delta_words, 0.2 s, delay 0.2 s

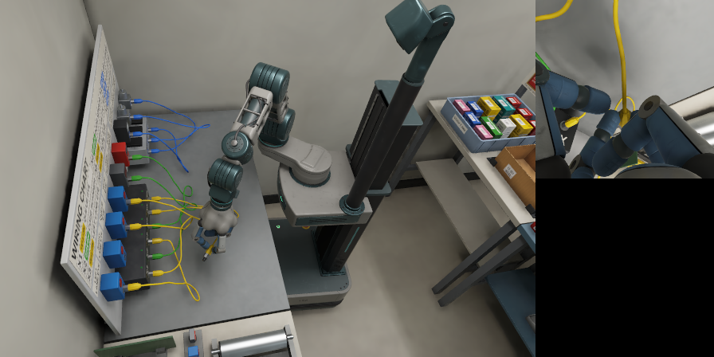R -69 964 527, -12 96 -24, 35 -19 -92, 33, tips 0 -31 128, -24 0 98, 0 21 154, -21 0 154. Base. Camera 1916, 7 77 63, 100 -10 0

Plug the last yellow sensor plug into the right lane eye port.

R left 43 up 20 near 19 cw 17 tipleft 2 close 15t500500500i500500500m500489495r510500495 B500500500
